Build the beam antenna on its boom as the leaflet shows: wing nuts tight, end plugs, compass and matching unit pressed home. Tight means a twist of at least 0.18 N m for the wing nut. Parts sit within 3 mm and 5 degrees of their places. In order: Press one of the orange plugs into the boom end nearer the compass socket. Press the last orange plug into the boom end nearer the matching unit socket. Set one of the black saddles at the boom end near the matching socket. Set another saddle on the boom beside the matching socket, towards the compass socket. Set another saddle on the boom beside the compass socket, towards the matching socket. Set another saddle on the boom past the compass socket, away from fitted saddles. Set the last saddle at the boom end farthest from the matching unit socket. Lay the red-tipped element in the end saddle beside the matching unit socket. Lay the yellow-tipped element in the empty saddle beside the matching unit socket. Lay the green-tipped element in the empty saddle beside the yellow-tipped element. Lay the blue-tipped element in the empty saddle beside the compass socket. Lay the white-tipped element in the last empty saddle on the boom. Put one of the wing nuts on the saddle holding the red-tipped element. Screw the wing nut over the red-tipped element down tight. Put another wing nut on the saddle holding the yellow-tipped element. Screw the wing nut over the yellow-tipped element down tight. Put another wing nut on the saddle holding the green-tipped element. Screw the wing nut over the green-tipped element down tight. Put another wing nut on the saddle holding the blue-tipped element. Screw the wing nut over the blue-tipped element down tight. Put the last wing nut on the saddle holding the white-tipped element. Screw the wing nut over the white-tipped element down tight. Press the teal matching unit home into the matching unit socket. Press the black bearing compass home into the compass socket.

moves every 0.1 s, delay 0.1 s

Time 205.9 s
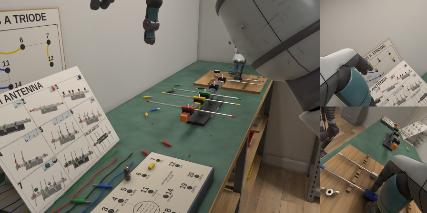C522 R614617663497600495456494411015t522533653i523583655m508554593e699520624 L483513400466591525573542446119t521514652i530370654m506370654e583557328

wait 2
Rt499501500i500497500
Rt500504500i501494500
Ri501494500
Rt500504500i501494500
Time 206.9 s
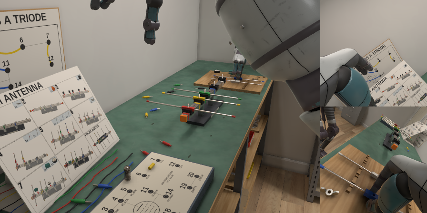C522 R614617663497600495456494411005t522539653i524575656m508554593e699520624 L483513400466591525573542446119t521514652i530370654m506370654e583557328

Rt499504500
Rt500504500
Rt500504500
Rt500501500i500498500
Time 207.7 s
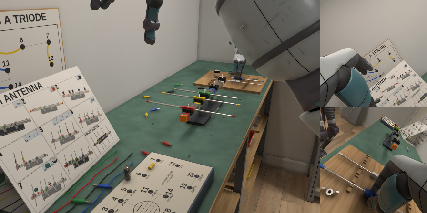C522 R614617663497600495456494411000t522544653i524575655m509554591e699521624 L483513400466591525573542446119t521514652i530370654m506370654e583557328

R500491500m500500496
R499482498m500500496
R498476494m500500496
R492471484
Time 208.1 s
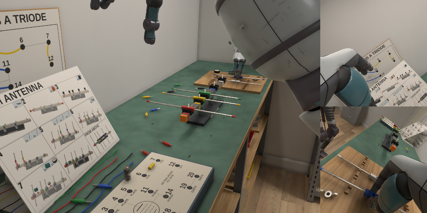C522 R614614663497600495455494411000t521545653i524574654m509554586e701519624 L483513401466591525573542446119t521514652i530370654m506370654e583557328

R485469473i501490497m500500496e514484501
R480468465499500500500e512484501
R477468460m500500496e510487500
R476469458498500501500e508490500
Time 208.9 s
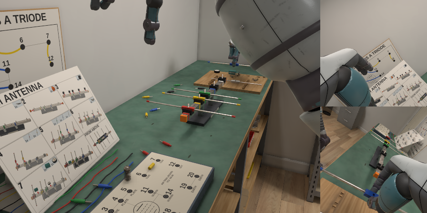C522 R599588635496600494455493411000t521545653i524574654m509555579e709509624 L484513400466591525573542446119t521514652i530370654m506370654e583557328

R473489452498501501500e491499501
R472495450e487501501
R472499450498500501500e484502501
R472502450498500501500e481502501
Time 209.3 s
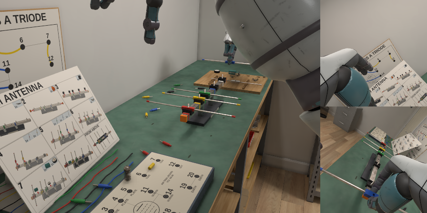C522 R588583616496600492455491411000t521545653i524574654m509556579e705508625 L483513400466591525573542446119t521514652i530370654m506370654e583557328

R472503450498500501500
R472505449498500501500
R472506449498500502500
R473506450e473504498
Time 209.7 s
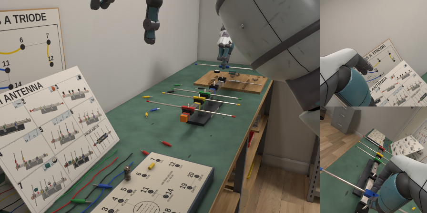C522 R576584594495599490455489412000t521545653i524574654m509556579e696510625 L483513400466591525573542446119t521514652i530370654m506370654e583557328

R473507451498500501500e472502498
R475507456e472504497
R480512463499500501500e476508497
R486509477e484506497
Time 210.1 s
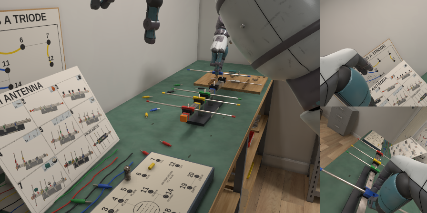C522 R565587574495599488455487412000t521545653i524574654m509556579e684511624 L484513400466591525573542446119t521514652i530370654m506370654e583557328

R494509489e492504498
R499505497
R501503500
hold
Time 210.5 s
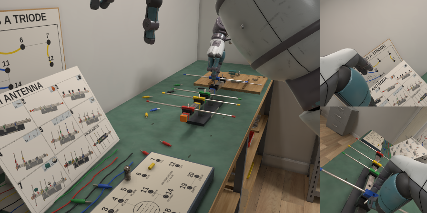C522 R561590568494599488455486412000t521545653i524574654m509556579e680513623 L483513400466591525573542446119t521514652i530370654m506370654e583557328

hold
hold
R500501501500503499500
R500502501501505498500
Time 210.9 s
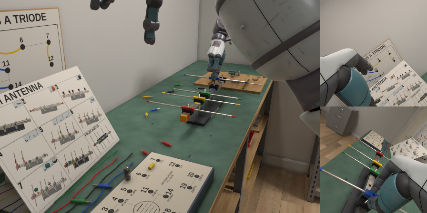C522 R561590568493599488455486412000t521545653i524574654m509556579e680513623 L483513400466591525573542446119t521514652i530370654m506370654e583557328

R500503500
R499505500
R499506500
R500506500
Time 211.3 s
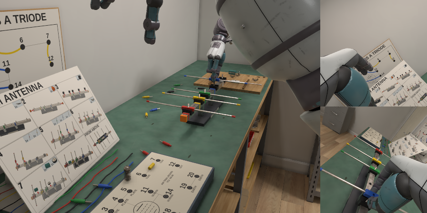C522 R561592568495599489451488414000t521545653i524574654m509556579e680513623 L484513400466591525573542446119t521514652i530370654m506370654e583557328

R500505500
R500506500
R500506500
R500506500
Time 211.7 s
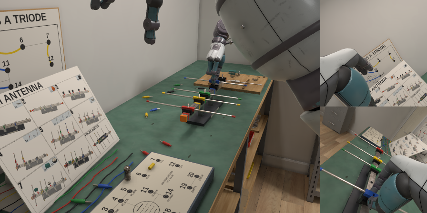C522 R561594568495599489451488414000t521545652i524574654m509556579e680514623 L484513400466591525573542446119t521514652i530370654m506370654e583557328

R500505500
R500505500
R500500500
hold
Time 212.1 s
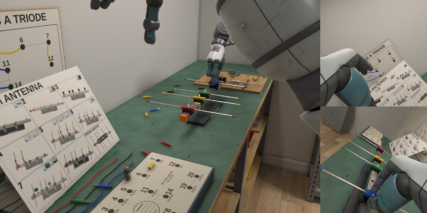C522 R561596568494599489451488414000t521545652i524574654m509556579e680515623 L484513400466591525573542446119t521514652i530370654m506370654e583557328

Rt503510497
hold
hold
hold
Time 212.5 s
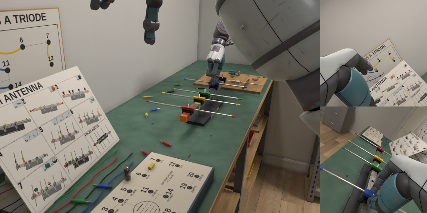C522 R561595568495599489451488414000t522545652i524574654m509556579e680515623 L483513400466591525573542446119t521514652i530370654m506370654e583557328

Rt502509497
Rt501504499i501495499
Rt501500500i500501500
Rt500499500
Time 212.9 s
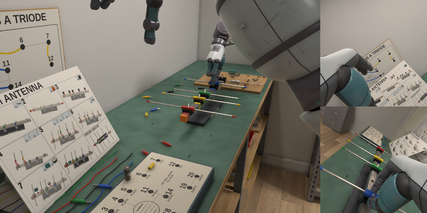C522 R561595568495599489451488414000t522545652i524575655m509556579e680515623 L483513400466591525573542446119t521514652i530370654m506370654e583557328

hold
Rt500499500i500501500
Rt500498500
Rt500493500i499505500m500500501
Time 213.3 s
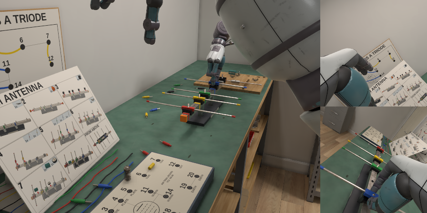C522 R561595568495599489451488414003t521543652i524577655m509556579e680515623 L484513400466591525573542446119t521514652i530370654m506370654e583557328

Rt500489501i499507500m500498505
Rt500491501i499505500m500496507
Rt500496500m500500506
Rt500499500m500500504
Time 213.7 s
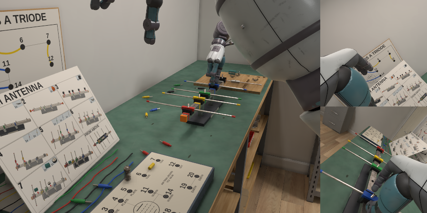C522 R561596568495599489451488414014t521534653i523583655m509553585e680515623 L483513400466591525573542446119t521514652i530370654m506370654e583557328

Rm500500503
R500497501m500500503
R500492501m500500503
R501485502m499500503
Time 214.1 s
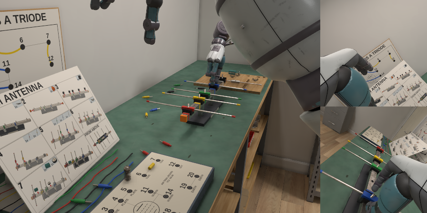C522 R561595568495599489451488414015t521533653i523583655m509554589e680515623 L483513400466591525573542446119t521514652i530370654m506370654e583557328

R503478505m499500503
R507477515m500500503
R513482526501500499500m500501502e517490503
R519490538501499499500e522492503
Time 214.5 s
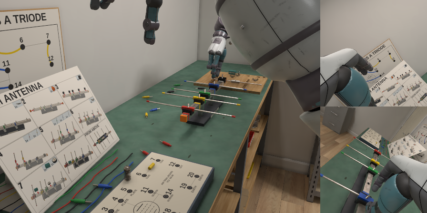C522 R563586572494599489451488414015t521533653i523583655m509554592e683513624 L483513400466591525573542446119t521514652i530370654m506370654e583557328

R522493546e525493503
R524496551501499499500
R525497551
R525497550501499499500
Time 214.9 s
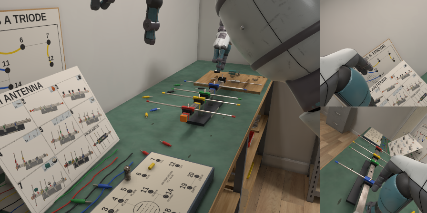C522 R573584591495599491452489413015t521533653i523583655m508554593e693510625 L484513401466591525573542446119t521514652i530370654m506370654e583557328

R525498550501499499500e519496500
R524503549502499499500e515496500
R523510548502499499500e510499500
R523520546e508505499
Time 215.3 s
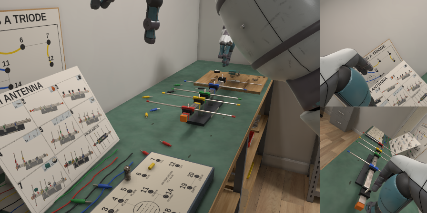C522 R583584612495600492453491412015t521533653i523583655m508554593e701509625 L484513400466591525573542446119t521514652i530370654m506370654e583557328

R521524546501499499500e504506499
R521528545502499499500e501506499
R521530543502499499500e497507500
R521527542502499499500
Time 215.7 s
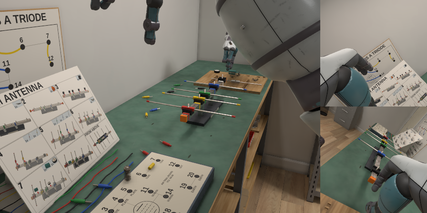C522 R592594631496600493454492412015t521533653i523583655m508554593e704511625 L484513400466591525573542446119t521514652i530370654m506370654e583557328

R520527541502499499500
R517522535
R512516525
R506509513
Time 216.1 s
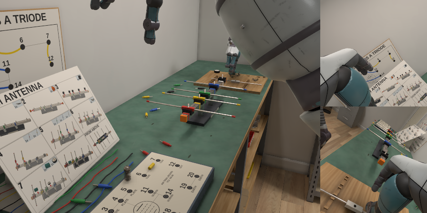C522 R600604647497600494455493411015t521533653i523583655m508554593e702515624 L483513401466591525573542446119t521514652i530370654m506370654e583557328

R502504505
hold
hold
hold
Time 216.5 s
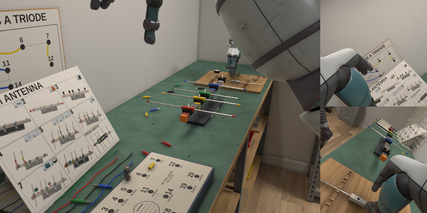C522 R601606649497600495455494411015t521533653i523583655m508554593e701516624 L483513400466591525573542446119t521514652i530370654m506370654e583557328

R504504499
R508508498
R511514497
R511517496500499500500
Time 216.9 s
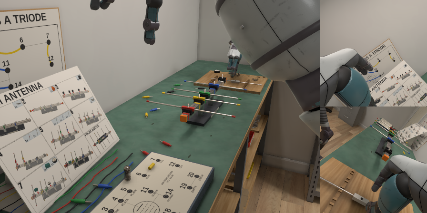C522 R603608648497600495455494411015t521533653i523583655m508554593e702517624 L483513400466591525573542446119t521514652i530370654m506370654e583557328

R508519497e502502499
R504518499
R500514500
R500510500
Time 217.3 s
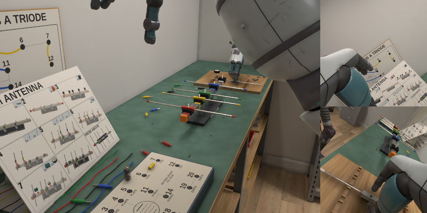C522 R606615648497600495456494411015t521533653i523583655m508554593e703518624 L484513400466591525573542446119t521514652i530370654m506370654e583557328

R500504500
hold
hold
hold
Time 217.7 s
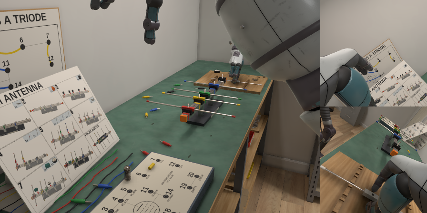C522 R606617647497600495456494411015t521533653i523583655m508554593e702519624 L484513400466591525573542446119t521514652i530370654m506370654e583557328

Rt500502500i500498500
Rt500505500i500495500
hold
Rt500504500i501495500
Rt500504500i501495500
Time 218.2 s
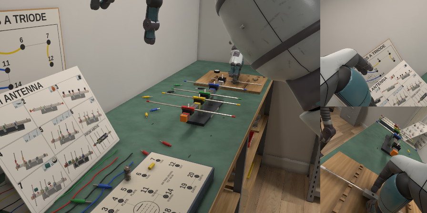C522 R606617647497600495456494411009t521538653i523578655m508554593e702519624 L483513400466591525573542446119t521514652i530370654m506370654e583557328

Rt500504500i501495500
Rt500504500i500495500
Rt500504500i500495500
Rt499500500i500499500
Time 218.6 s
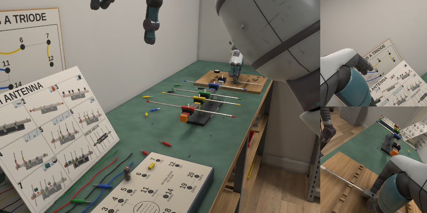C522 R606617647497600495456494410002t522541653i524574655m508554593e702519624 L483513400466591525573542446119t521514652i530370654m506370654e583557328

Rt500504498i501495498m500500499
Rt501508497i502491496m500500496
Rt501512497i502488496
Rt501511497m500500496
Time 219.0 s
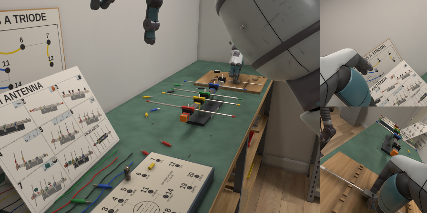C522 R606617647497600495456494411000t522543653i524572655m508555590e702519624 L483513400466591525573542446119t521514652i530370654m506370654e583557328

R500496500m500500496
R500491500t501510497m500500496
R499484499m500500496
R498479496m500500496
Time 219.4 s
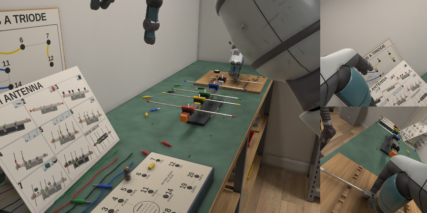C522 R606615647497600495456494411000t521543653i524572655m509555586e703519624 L483513401466591525573542446119t521514652i530370654m506370654e583557328

R492475487
R487474478499501501500m500500496
R480474468498500501500e503490501
R477475462498500501500e500490501
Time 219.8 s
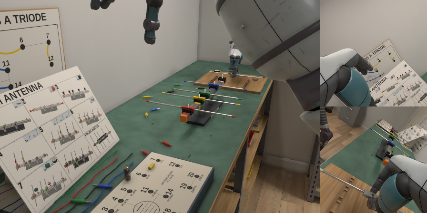C522 R602605641496600495455494411000t521543653i524572655m509555581e706515624 L484513400466591525573542446119t521514652i530370654m506370654e583557328

R475475459497500501500m500501498e498492501
R476475459e497494501
R476477459497500501500e494495501
R475476459497501501500
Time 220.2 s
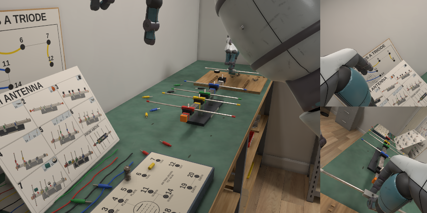C522 R592595624496600492455491411001t521543653i524572655m509556579e705512624 L483513400466591525573542446119t521514652i530370654m506370654e583557328

R474482458497501501500
R474489457497500501500
R476496461
R481502469498500501500e487502500
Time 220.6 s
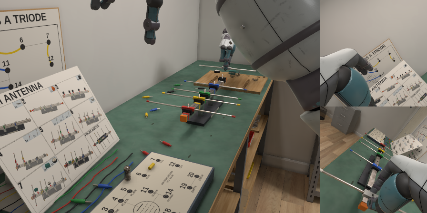C522 R581588606495599489455487412001t521543653i524572655m509556579e701511625 L484513400466591525573542446119t521514652i530370654m506370654e583557328

R488506481
R495506492
R499504497
hold
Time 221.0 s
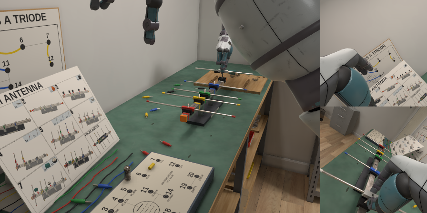C522 R577590599494599487455486412001t521543653i524572655m509556579e696512625 L483513400466591525573542446119t521514652i530370654m506370654e583557328

hold
hold
R500500500501501499500
R499501499503504497500
R499503499504504497500
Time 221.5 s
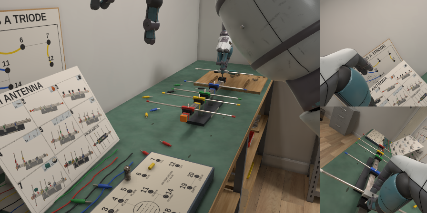C522 R577590599494599488454487412001t521543653i524572655m509556579e696512625 L483513400466591525573542446119t521514652i530370654m506370654e583557328

R499504499
R500505499501501500500
R500506500
R500506501
